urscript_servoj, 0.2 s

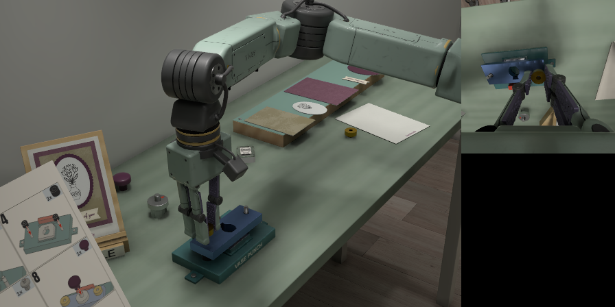R joints -12 99 -83 95 -81 96 -71, 492 457 83, 0 0 -100, 3 100 0, 23. Torso joints 587. Base. Camera -106 1023 660, 60 -64 -48, -74 -67 -4
servoj([-0.2039, 1.7273, -1.4516, 1.6563, -1.4067, 1.6784, -1.2333])
rq_move(205)
set_torso([0.587])
set_base([0.000, 0.000, 0.0000])

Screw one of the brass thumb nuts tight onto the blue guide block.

servoj([-0.2033, 1.7255, -1.4531, 1.6574, -1.4082, 1.6767, -1.2328])
rq_move(223)
set_base([0.000, 0.000, 0.0001])
